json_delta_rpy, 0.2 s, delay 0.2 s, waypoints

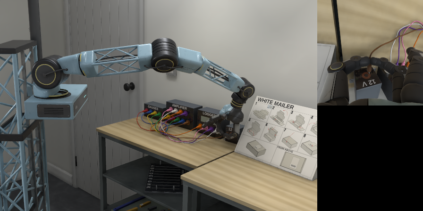R 862 207 58, -28 19 -94, -71 62 34, 0, tips 0 -12 158, 30 106 170, 0 9 160, -30 106 170. Base. Camera 548 -1797 757, -1 97 -26, 100 1 1

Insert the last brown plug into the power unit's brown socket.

{"arm": {"position": {"x": 9.9, "y": 10.1, "z": -20.0}, "rotation": {"roll": -0.1, "pitch": -0.4, "yaw": -0.3}, "thumb": {"thumb_x": 0.0, "thumb_y": 8.0, "thumb_z": -5.0}, "index": {"index_x": 0.0, "index_y": -8.4, "index_z": 4.5}, "middle": {"middle_x": 0.0, "middle_y": -14.0, "middle_z": -8.4}, "ring": {"ring_x": 0.0, "ring_y": -8.8, "ring_z": 4.5}}}
